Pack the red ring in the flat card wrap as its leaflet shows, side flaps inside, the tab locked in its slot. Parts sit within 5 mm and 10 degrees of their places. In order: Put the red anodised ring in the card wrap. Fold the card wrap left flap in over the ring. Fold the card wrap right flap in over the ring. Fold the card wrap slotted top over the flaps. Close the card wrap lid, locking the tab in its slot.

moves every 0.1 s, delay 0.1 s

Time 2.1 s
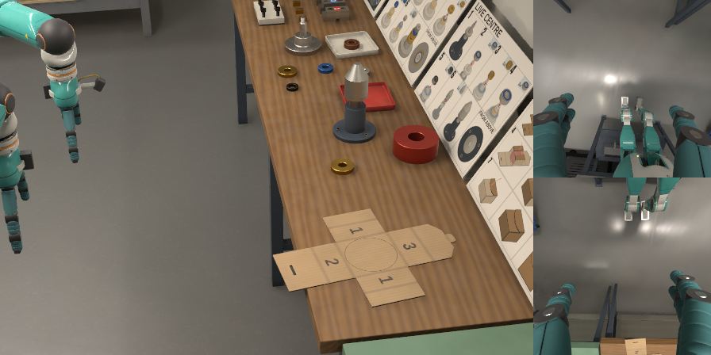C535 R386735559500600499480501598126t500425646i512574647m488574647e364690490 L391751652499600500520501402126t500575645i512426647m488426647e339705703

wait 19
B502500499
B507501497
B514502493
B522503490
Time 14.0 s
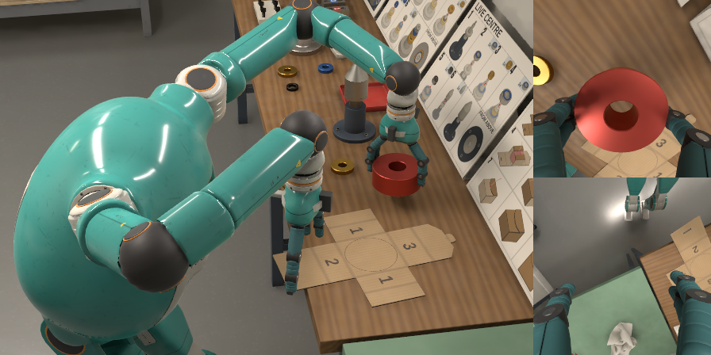C535 R509735530499600499528501596126t500425646i512574647m488574647e457690478 L565782655501600500581500441102t500560646i512440647m488441647e517714712

L481500450499496500500e521503475
L481501451499496500500e521504473
L482500451499496500500e521501469
L482501453500497500500
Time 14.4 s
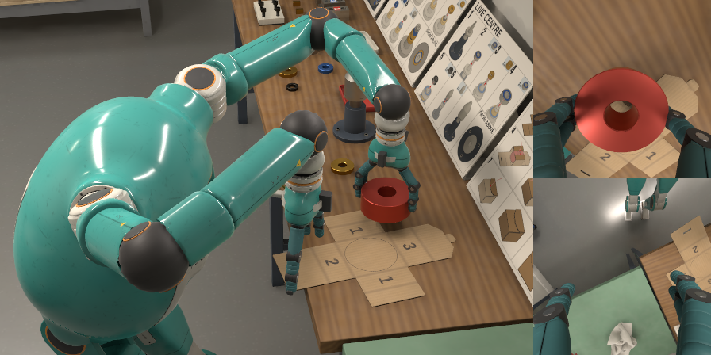C535 R509735530499600499528501596126t500425646i512574647m488574647e457690479 L557783634500600500584500446102t500560646i512440647m488441647e526716701

L483500456500497500500
L485499462500497500500
L489499469499497500500
L494498482
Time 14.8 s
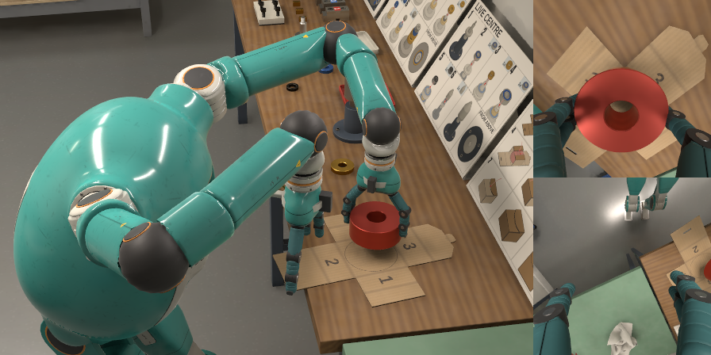C535 R509735530499600499528501596126t500425646i512574647m488574647e457690478 L549785615500600501587500450102t500560646i512440647m488441647e534717687

hold
hold
L499497501
hold
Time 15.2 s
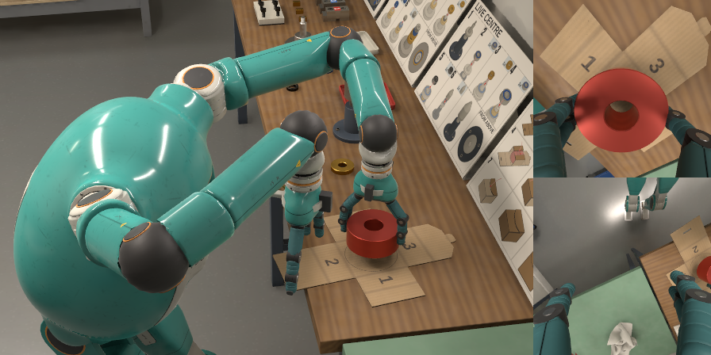C535 R509735530499600499528501596126t500425646i512574647m488574647e457690478 L548785610500600500587500451102t500560646i512440647m488441647e536718684

hold
hold
hold
L498507499
L497516498
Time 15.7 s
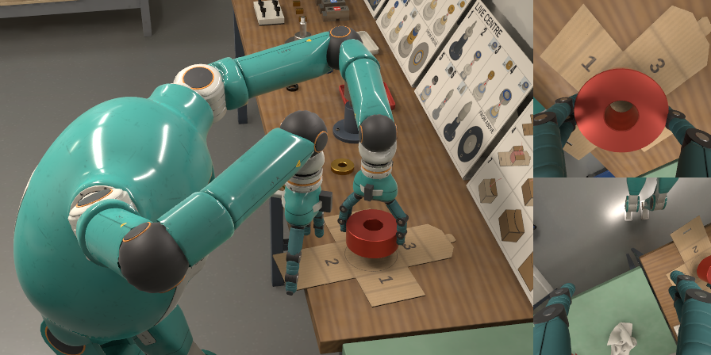C535 R509735530499600500528501596126t500425646i512574647m488574647e457690478 L548785610500600500587500451102t500560646i512440647m488441647e536718684

L498516498
L500509499
L499504500
L499499500
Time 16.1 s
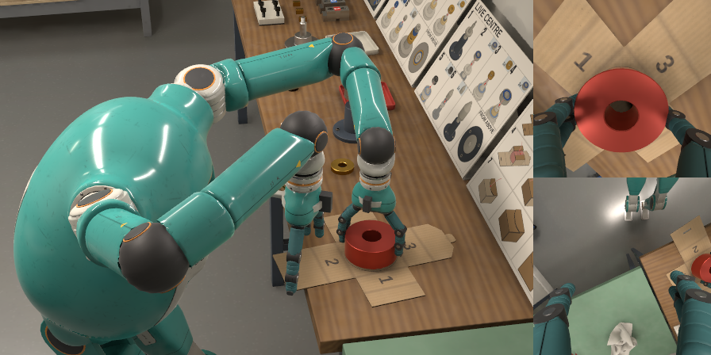C535 R509735530499600500528501596126t500425646i512574647m488574647e457690478 L547792610500600500587500451102t500560646i512440647m488441647e537721683

hold
hold
hold
R507506507501495500500t500508500i500492500m500492500 L500500500t500486501i500512501m500512501
R514513514502491501500t500512500i500488500m500488500 Lt500499500i500500501m500500501
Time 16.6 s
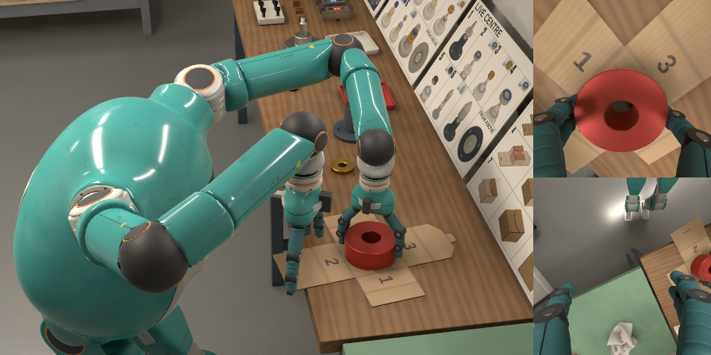C535 R509735530499600500527500596126t500425646i512573647m488573647e457690478 L547793610500600500587500451102t500560646i512440647m488441647e537722683

R519516517502489501500t500511500i500489500m500489500 L500500500500500500500t500502500i500499500m500499500
R520517518502488501500t500509499i500490499m500490499 Lt500503500i500498500m500498500
R520517518503487500500t500507500i500489500m500489500 L499500500t500503500i500497500m500497500
R520517518503487500500t500506500i500489500m500489500 L499499500t500506500i500495500m500494500
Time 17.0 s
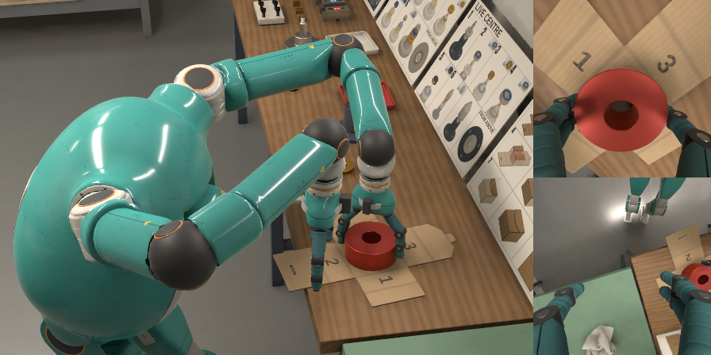C535 R517742538497600503510498599102t500439646i512558647m488558647e467692482 L547793610500600500587500451108t500563646i512437647m488438647e537722682

R520517518503488500500t500506500i500488500m500488500e522507513 L500492500m500495500
R520517519502488501500t500507500i500489497m500489497e522506514 L500485501t500497500i500504500m500503500e498489501
R520516519502488501500t500507500i500489493m500489493 L500481504t500486500i500511500m500510500
R521517519503488500500t500508499i500488486m500488486 L500480507m500510499
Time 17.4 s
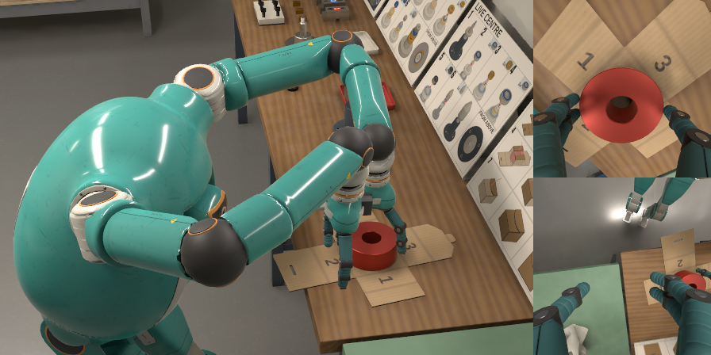C535 R526750546495600506491494599080t500447646i512544645m488544645e477696488 L547788610500600500587500451112t500565646i512436647m488436647e536720683

R520518518503488500500t500508498i500489487m500489487 L499487515500500498500t500493499i500510499m500510499
R520517518502487500500t500509494i500496493m500496493 L499492521499500496500t500508499i500511499m500510499
R520517519502487500500t500509490i500497496m500497496 L499496525499500496500t500510500i500511500m500512500
R520517519503488501500t500511487 L499498525499500497500i500512495m500512496
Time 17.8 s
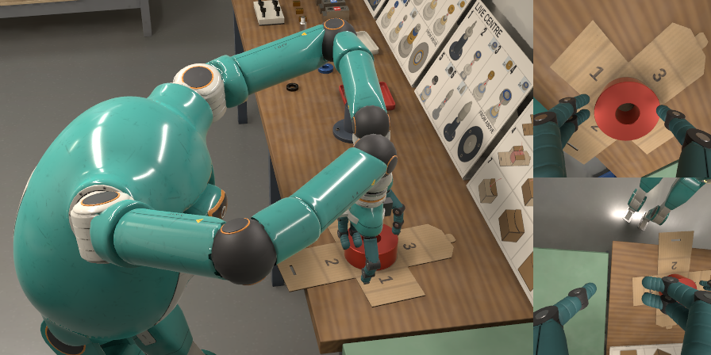C535 R535758554492599508472490596058t500458642i512532632m488532632e487702495 L547783617504600499587496451093t500559646i512450646m488449646e533716689

R520517518503488501500t500510494i500498499m500498499e518511520 L500499525499500497500t500503500i500513490m500513491
R520517518502488500500t500508502i500494498m500494498 L500500525499500496500i500514485m500514485
R521516519502488500500t500498502i500500499m500500499 L499500526499500496500t500489500i500501501m500501501
R520517519503488500500t500500496i500501500m500501500 L500501526499500496500t500478500i500503502m500504502
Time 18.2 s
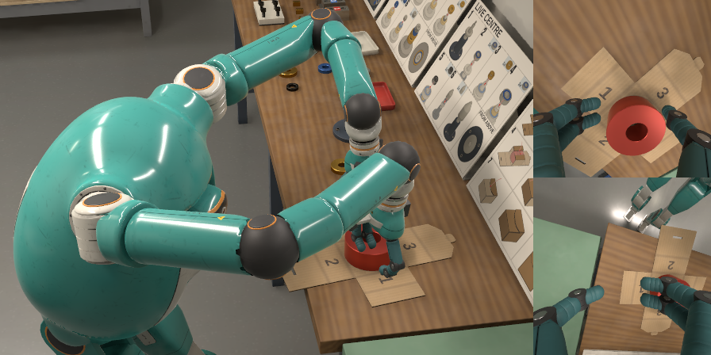C535 R544765562489599511455485588042t500469636i512528630m488528630e495707504 L547783628510599497587490451081t500564646i512467635m488467636e527715700

R520518518503488500500t500502496i500498500m500498500 L502504525499500496500t500487500i500503495m500503495
R521518518502488501500t500500496i500502501m500502501 L503507524499500496500t500487495i500502493m500502493
R520517518502488501500t500499497 L505510522499500496500t500490490i500500493m500500493
R519518517503487500500t500499498 L506512520499501497500t500491491i500500497m500500497
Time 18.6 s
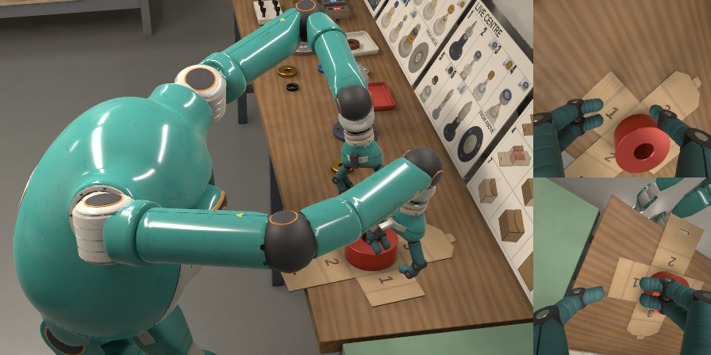C535 R553773570485598512440481578043t500469631i512529631m488529631e503714515 L548785639516599495586484452060t500545644i512468633m488468634e518714711

R516520515503487500500i500501500m500501500 L507513517499500497500t500493491
R513523512502488500500 L508514514499500496500
R509526508502488500500e505514520 L507514513499500497500t500497495m500501499
R506527505502488500500 L506513512499500497500t500497496
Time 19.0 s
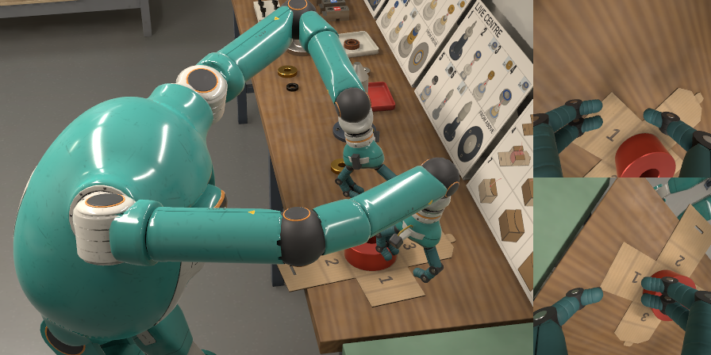C535 R560783576481597513427477564046t500468629i512531631m488531631e507722528 L551791646520598494585479451050t500535633i512469631m488469631e513715716

R503526502502490500500 L506511510499500497500t500496500i500504499m500503499
R501524500502491500500 L505510509499500498500t500491499i500508498m500508498
R501519500502492500500 L505508507t500499500i500501500m500501500
R500517500501494500500 L504507506500500499500t500501499i500497501m500497501
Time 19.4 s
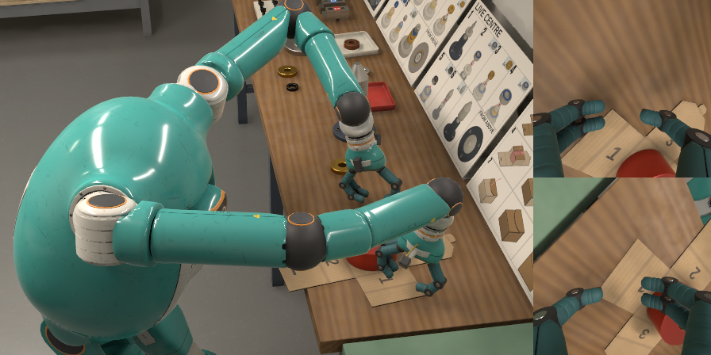C535 R560793577478597513418475551046t500468629i512531631m488531631e508729533 L554796650524597492584475452039t500529631i512473629m488473630e510716719

R500510500500497500500 L502504504500500499500
R500503499500499500500 Lt500502499
R500499500 Lm500499500
hold
hold
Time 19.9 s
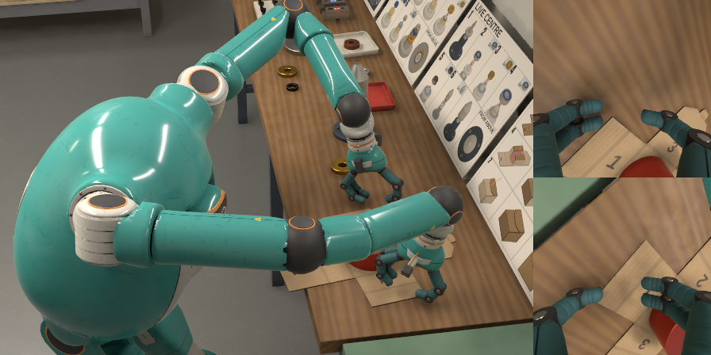C535 R560797577478597513416474547046t500468629i512531631m488531631e508732534 L555797651525597492584475452046t500532629i512469631m488469631e510716719

R500507497500501500500 L500507497
R500513496 L501513495e509504495
R498510501500501500500 L503510492e510503493
R497502508 L505503490
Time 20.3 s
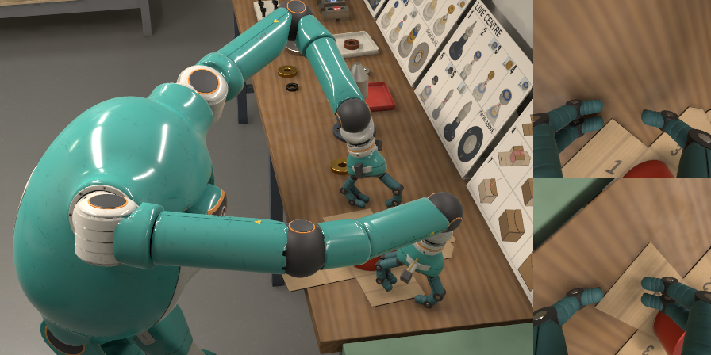C535 R560800576478597513416474548045t500468629i512531631m488531631e508733534 L555800650524597492584475452045t500532629i512469630m488470629e511717718

R497496507 L504497492
R499490504 L502491496
R501493500 L498493500m500502501
R501500497 L496500504
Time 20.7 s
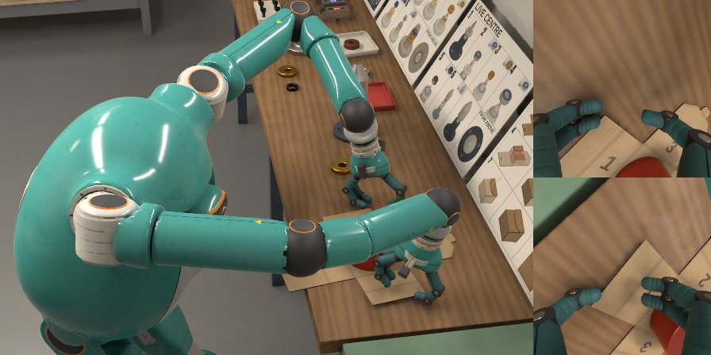C535 R560798577478597513417475549048t500466630i512531631m488531631e508732533 L556798648524597492584475451048t500532629i512469631m488466631e513717717

R502508495 L497508505m500503500
R502510496 L499510503
R499507503 L503506497
R496503509 L506504492m500499501
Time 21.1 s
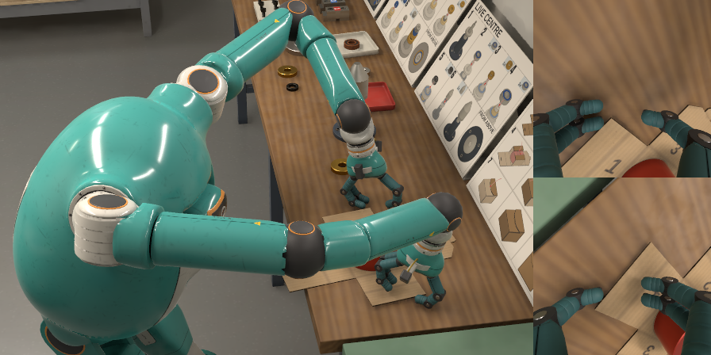C535 R560800576478597513416475549046t500468629i512531631m488531631e508734533 L555800650524597492584475452045t500532629i512469630m488470629e512717718

R497499508e501496502 L505500493
R499493504 L503494496m500499502
R499486505 L501487495
R498480507 L501480495
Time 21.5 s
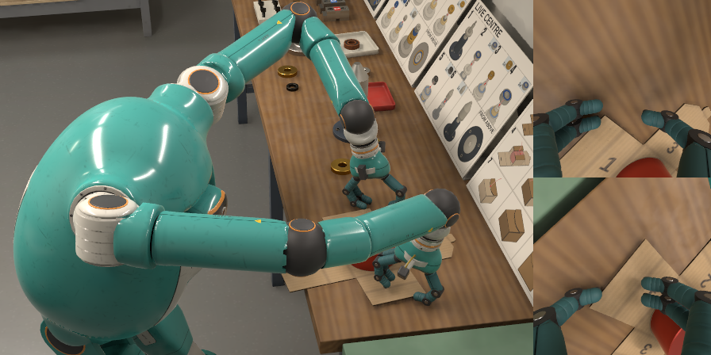C535 R560798578478597513417475549047t500467630i512531631m488531631e508732533 L556798648524597492584476452048t500532629i512469631m488466631e513718717

R497478509 L501478493m500505500
R496478511t500503500 L502478490m500506499
R496479514 L503478486
R495480517 L504479483m500507498
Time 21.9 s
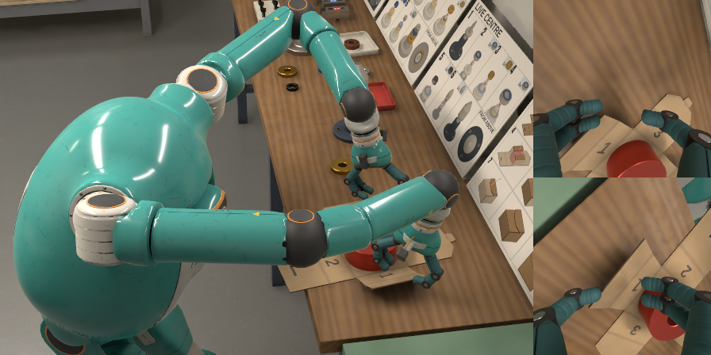C535 R559789581478597513417475549048t500466630i512531631m488531631e508728534 L556790645524597492584475451048t500532629i512469631m488465632e513715716

R494482520502499500500t500504499 L505482481499499500500m500507498
R493485521503499499500 L506486479498499501500m500507499e514496486
R493489522504500499500 L507489476498500502500m500506500
R493491523504500498500e500492502 L507492475498500502500
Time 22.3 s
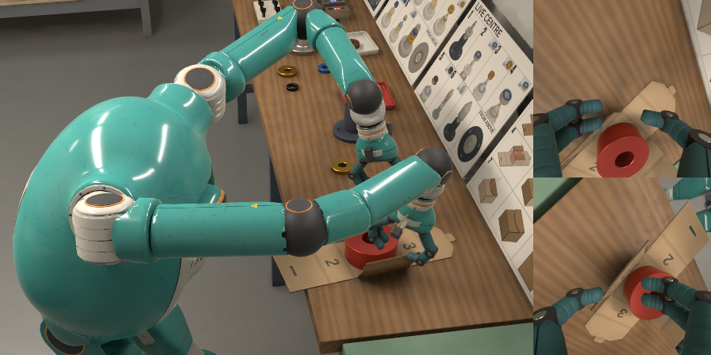C535 R557782589480597515416475549045t500469629i512531631m488531631e508724536 L558782638523597491584476452046t500532629i512469631m488470629e517713712

R493494524504500498500 L507495476499500502500m500503501
R493496523504500497500 L507496477499500502500
R494500522504501497500 L506500478498500503500m500501501
R495503519505501497500t500500501 L506504480498500503500m500500501
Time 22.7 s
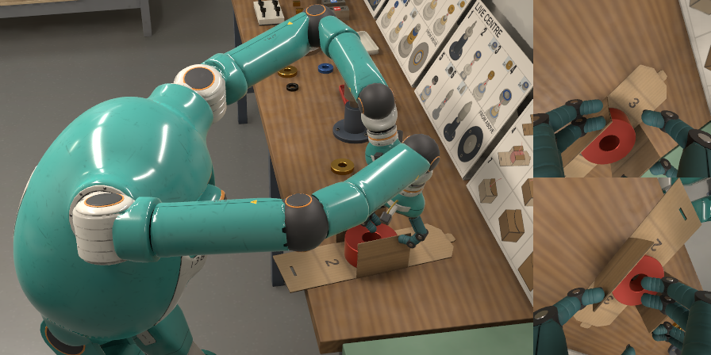C535 R554780599484597520415476548044t500470629i512531631m488531631e508722536 L561780627519598489585478452044t500532629i512469631m488473630e524714704

R496507516505501496500t500499500 L505508483498500503500m500499501
R497510513506501496500 L503510486498500503500m500499500
R498512509506500496500 L502512490498500504500m500498500
R498512506506500496500t500499501 L501513494498500504500
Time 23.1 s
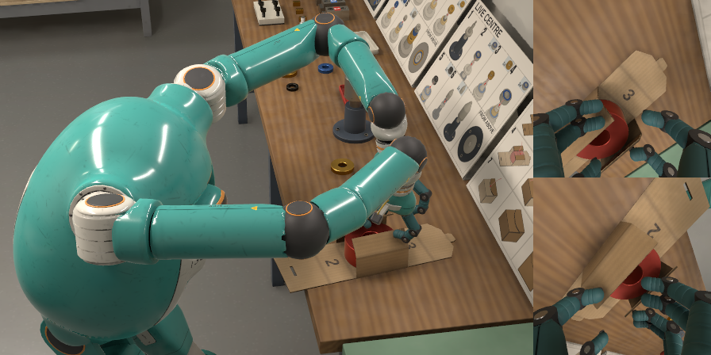C535 R553783605490595528415477547045t500469629i512531631m488531631e508724534 L563783621514598487586481452045t500532629i512469631m488471630e528717698

R499511503505501497500 L501513496m500498501
R500510501503501498500t500498502 L500511498499500502500m500497501
R500508500 L500507499
Rt500497502 Lm500497501
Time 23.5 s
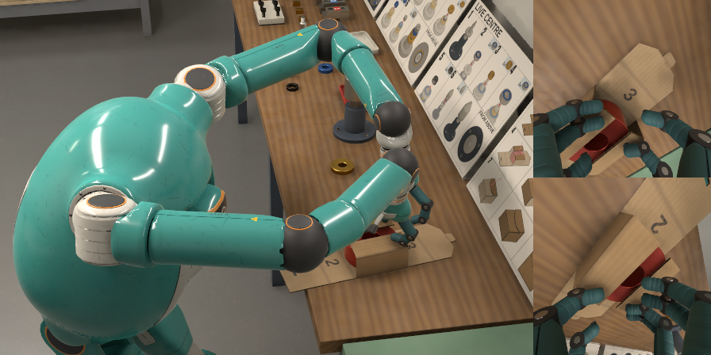C535 R552786607495594534414478547044t500470629i512531631m488531631e508728530 L563787619510598485587484452045t500532629i512470630m488471630e530719697

Rt500497502 Lm500497501
Lm500496501
Rt500497502 Li500499502
Rt500496502 L500503500
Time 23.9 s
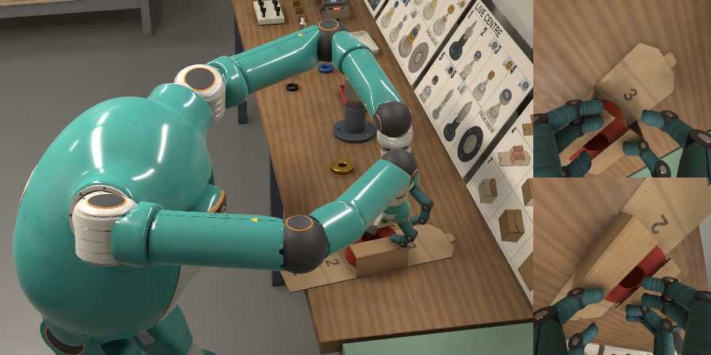C535 R552787607495594534414479546045t500469629i512531631m488531631e508728530 L563787619510598485587484452046t500532629i512470629m488470630e530720696

hold
Lm500497501
Rt500496502 Li500498503m500497502
hold
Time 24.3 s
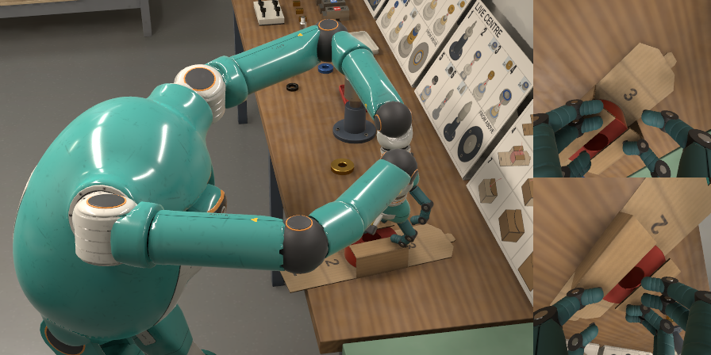C535 R552787607495594534414478546045t500469629i512531631m488531631e508728530 L563787619510598485586484452046t500532629i512470630m488469630e530720696

Rt500496502
R500502498 L500504499500502499500
R497502497 L500504498500509498500m500499501
R494503496e498497492 L499503496499515497500
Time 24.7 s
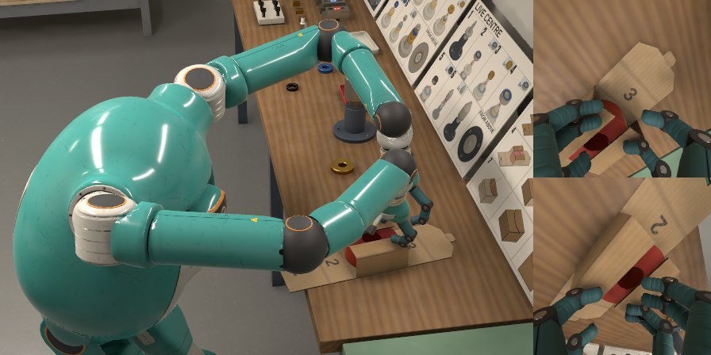C535 R552787607495594534414479546047t500467630i512531631m488531631e508728530 L563787619510598485585484450047t500532629i512469630m488467631e530720696

R492503495 L499503496499517496500
R490503495500500501500 L499503495500517496500m500501500
R490503496t500500501 L499503495500517496500e500498500
R490503496 L499502495499517496500i500499502
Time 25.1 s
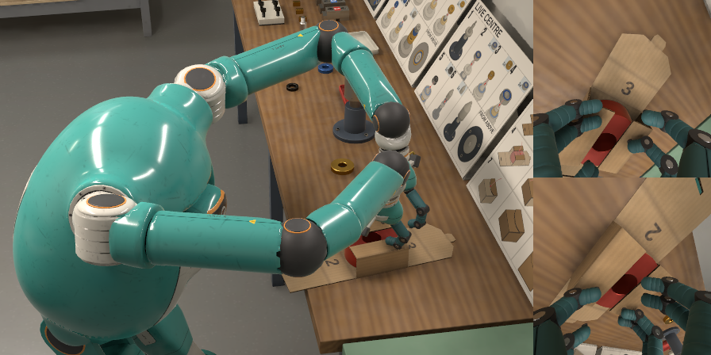C535 R548787606495594534414479546048t500465631i512531631m488531631e507727526 L562787617510598483569480430047t500532629i512468631m488467632e530720696

R490503496t500501501 L499502496500518495500
R491503496 L498502496500518495500m500501499
R491503496t500502501 L498502496501517496500i500500501
R490503496 L498501496502517496500i500502499
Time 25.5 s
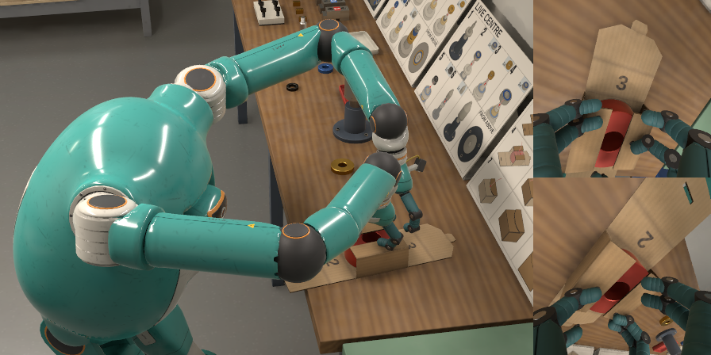C535 R544787605495594534414479546047t500466631i512531631m488531631e506726523 L561787615511597480548477415047t500532629i512467632m488469630e530720696

R490503495 L497501496502517496500i500502498
R490503496 L497501496502517496500
R490503496 L496501497502518496500
R491503496 L497501498503516498500
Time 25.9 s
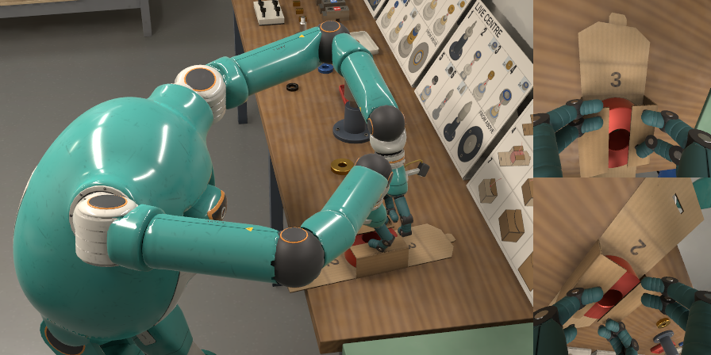C535 R540787604495594534414479546046t500468631i512531631m488531631e505726520 L560787613511597480523478405046t500532629i512469631m488469630e531720695

R492502496 L499504499508509503500m500499501
R491498494498500500500e498492495 L501506499512503507500m500499502
R488487490494500498500e496479495 L500506500512500507500
R481480485490501496500 L500504501509500504500m500498502
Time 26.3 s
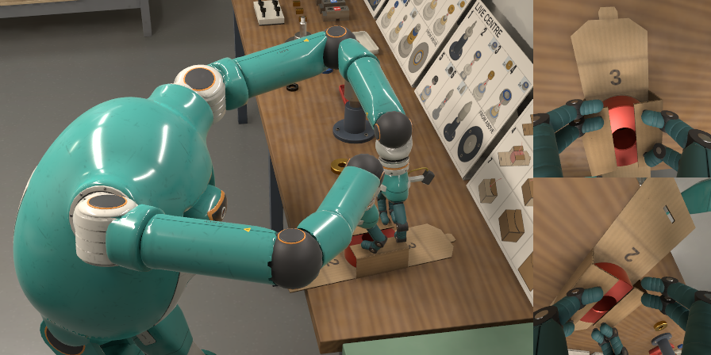C535 R536785602496595532414480547046t500468631i512531631m488531631e504725517 L559788613503600492513491401045t500532629i512469631m488470630e534720689

R472487479487501494500t500500499 L499503502504500502500
R465498473485501493500t500500498 Lt500500501
R463503471485501493500 L500503501m500497501
R464507473486501494500
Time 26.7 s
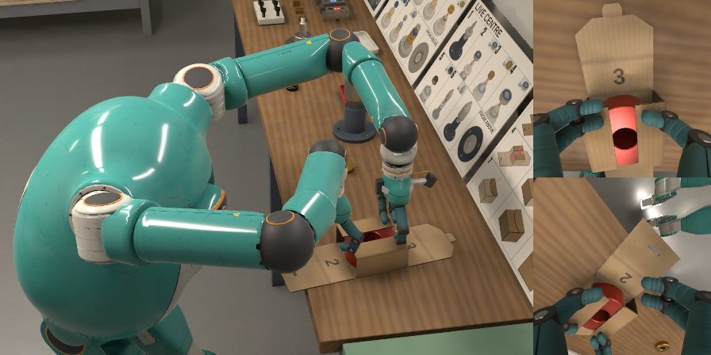C535 R523781592506599513414499550046t500468630i512531631m488531631e501713513 L559789613501600497513497401045t500532629i512469631m488470630e535720685

R465514477485501494500e499485506 Lm500497502
R468521482485501494500 Lt500501501
R473526489487501494500 L500502501
R479527494490500495500 Lm500497502
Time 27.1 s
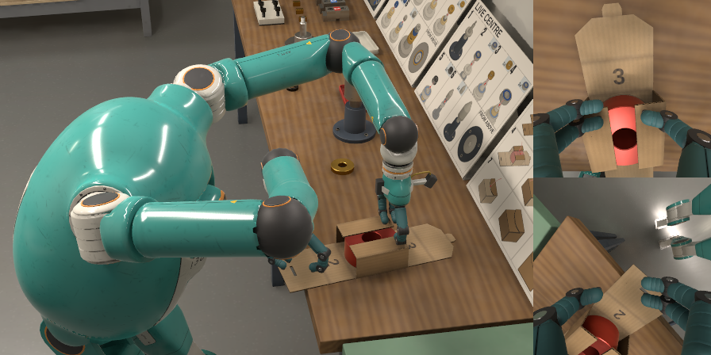C535 R509788582516598492415518550046t500468630i512531631m488531631e501707515 L559789613501600497513497401045t500531629i512469631m488470630e536720685

R488525497493500497500
R494521499
R498511500 Lt500501501
Lm500497502
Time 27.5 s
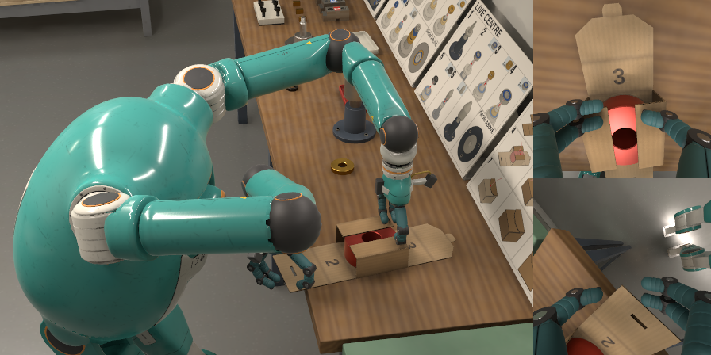C535 R504798581520597483416526548046t500468630i512531631m488531631e504711523 L559789613501600497513497401045t500532629i512469631m488469630e536720685

Lt500502501
hold
hold
hold
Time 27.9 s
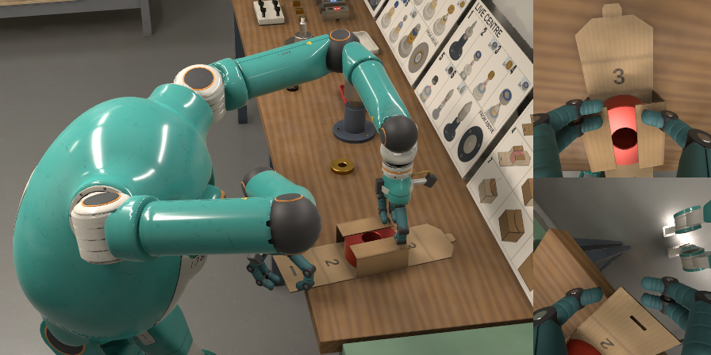C535 R504798581520597483416525548046t500468630i512531631m488531631e504712523 L559788613501600497513497401046t500532630i512469631m488469631e536720685

hold
R505507499500499500500 L500504500
R509511497499498500500
R512508498 Lt500501501
R513501500 L500504501
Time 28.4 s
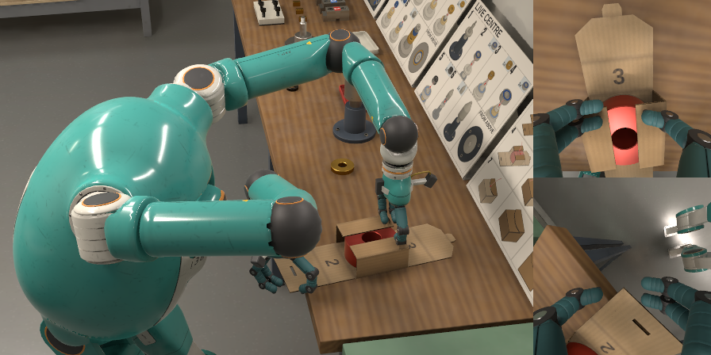C535 R506800580520597483415526547046t500468630i512531631m488531631e505713522 L559789613501600497513497401046t500532630i512469631m488469630e536720685

R508495500
R505489501
R504481502m500496499
R505476503m500495499 Lm500498502
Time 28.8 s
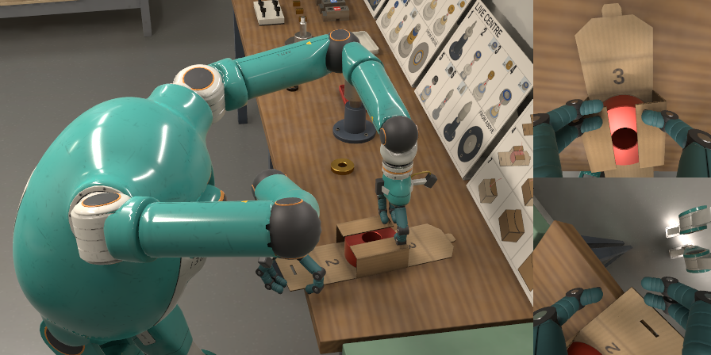C535 R508799580520597483415525546048t500468630i512531631m488535631e504712522 L559789613501600497513497401046t500532630i512469631m488468630e536720685

R508472504m500494499e494478499
R511470505m500493499
R515469506
R519470506m500494499 Lm500499502
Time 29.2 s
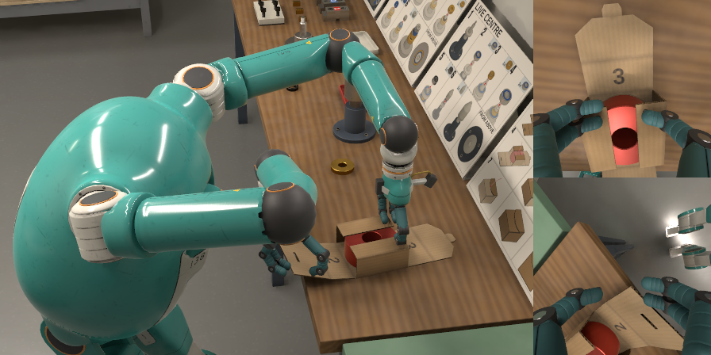C535 R511787581520597483415526546047t500468630i512531631m488533631e502704521 L559788613501600497513497401047t500533630i512469631m488468631e536720685

R524471506m500494499
R527474507m500494499 Lt500500499
R531477508 Lt500499500
R533481509 Lt500500501m500498502
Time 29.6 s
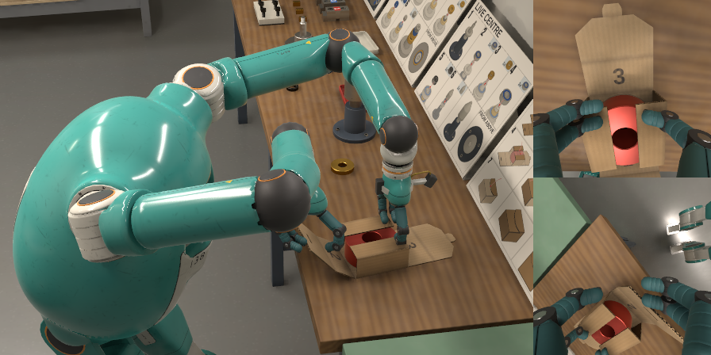C535 R519774584520597483415525546046t500468630i512531631m488531630e500699522 L559789613501600497513497401046t500533630i512469631m488469630e536720685

R535486509 Lt500500501
R535490510501501499500
R534496509504503501500m500499501e504505509
R532503507508506502500m500500501e505510505 Lt500501501
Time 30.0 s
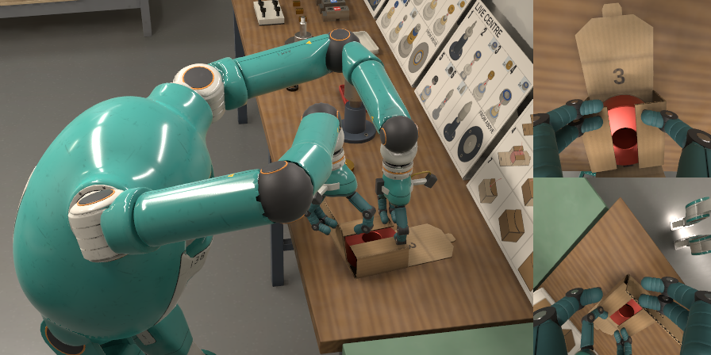C535 R533768588519597484415525547044t500468630i512531631m488527630e502699527 L559789613501600497513497401045t500532630i512469631m488469630e536720685

R527512505511509503500m500501501
R522518503512511505500m500502501
R516522501513511506500
R512524500513511506500m500502500
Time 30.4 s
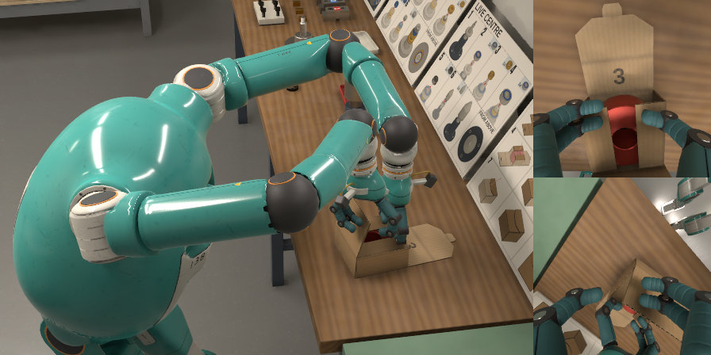C535 R545772590512599496421512560045t500468630i512531631m488529630e504706527 L559789613501600497513497401046t500532630i512469631m488469630e536720685

R509523499513512506500 Lt500501501
R506521499512512507500
R504520499511511508500m500501501
R503518499511511509500 Lt500501502
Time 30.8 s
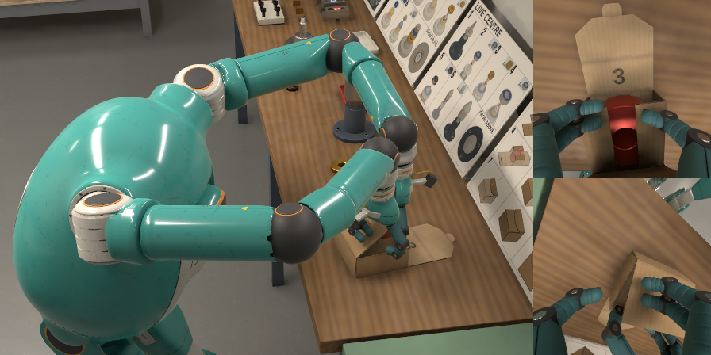C535 R548782591503599514432492573046t500468630i512531631m488531630e505717521 L559789613501600497513497401046t500532630i512469631m488469630e536720685

R501516499511511509500e498518488
R499515498511511510500e497517488
R498513498511511511500m500500501 Lt500502501
R498511499510510510500
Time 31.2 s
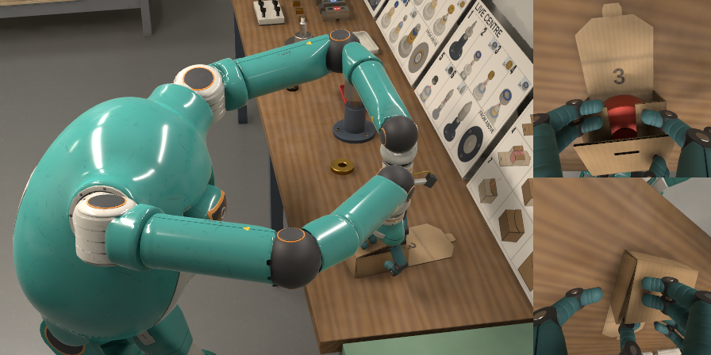C535 R549788591494595531448471580047t500468630i512531631m488532630e504725516 L559789613501600497513497401045t500532631i512469631m488469630e536720685

R498508499506506506500m500499501
hold
hold
Rm500499500
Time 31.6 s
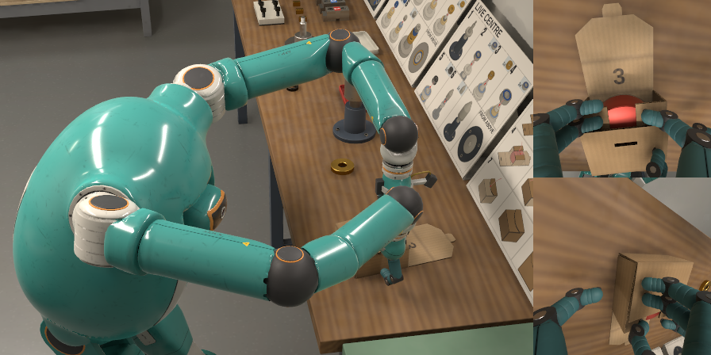C535 R548790591489590541459458581047t500468630i512531630m488532631e503730513 L559789613501600497513497401046t500532631i512469631m488469630e536720685

Ri500500502 L501502500500499500500m500497502
R499504501 L505492503501494500500
R499506501m500499499 L510481506501488501500
L515483510501484501500t500500499m500499500
